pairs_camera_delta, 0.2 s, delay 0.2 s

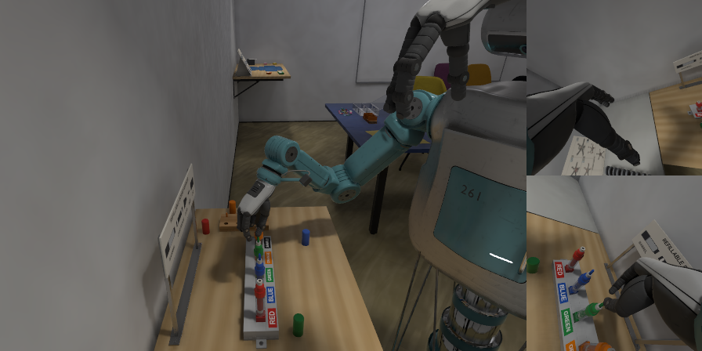R -23 148 836, 0 91 42, -76 27 -59, 2, tips 16 36 123, 15 62 125, 6 44 74. L 191 -91 380, 0 90 43, 85 -23 47, 96, tips 15 12 123, 21 -106 124, 4 -106 125. Base. Camera 1465, -1 -90 -43

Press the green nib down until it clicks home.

R: position x=-1 y=-2 z=-1 rotation rx=+0.1 ry=+0.1 rz=-0.4 grip=+9 thumb thumb_x=-1 thumb_y=-9 thumb_z=+3 index index_x=+0 index_y=+0 index_z=+0 middle middle_x=+0 middle_y=+0 middle_z=+0 | L: position x=-2 y=+0 z=+0 rotation rx=+0.0 ry=+0.0 rz=-0.1 | base forward=+0 left=+0 turn_left=+0.0
